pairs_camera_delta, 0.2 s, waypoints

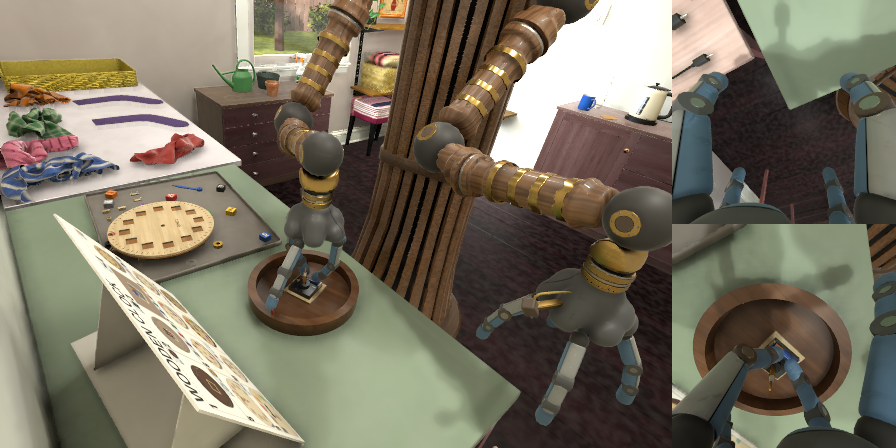R -57 107 852, -11 84 53, 86 35 -38, 8, tips 0 -14 179, 141 0 161, 0 14 179, -141 0 161. L 359 229 633, -10 83 54, -86 -35 37, 195, tips 0 110 179, 110 0 179, 0 -110 179, -110 0 179. Base. Camera 603, 10 -83 -54

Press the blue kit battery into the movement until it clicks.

R: position x=+0 y=+1 z=+2 rotation rx=+0.5 ry=+0.1 rz=-0.1 grip=+8 thumb thumb_x=+0 thumb_y=-3 thumb_z=+2 index index_x=+0 index_y=+0 index_z=+0 middle middle_x=+0 middle_y=+4 middle_z=+2 ring ring_x=+0 ring_y=+0 ring_z=+0 | L: position x=-1 y=+1 z=-1 rotation rx=+0.0 ry=+0.0 rz=+0.0 | base forward=+0 left=+0 turn_left=+0.0
